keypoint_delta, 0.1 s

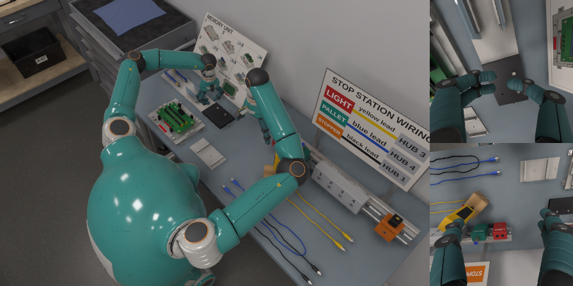R 99 946 770, 0 100 0, -61 0 79, 126, tips 0 -75 146, 12 74 147, -12 74 147. L -67 1140 1093, 0 100 0, 94 0 34, 16, tips 0 18 130, 12 -16 131, -12 -16 130. Base. Camera 1206, -3 80 60, 100 4 0

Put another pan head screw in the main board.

R500500500500501500500500500 L528519497493500503506500496t500500500i500499500m500500500
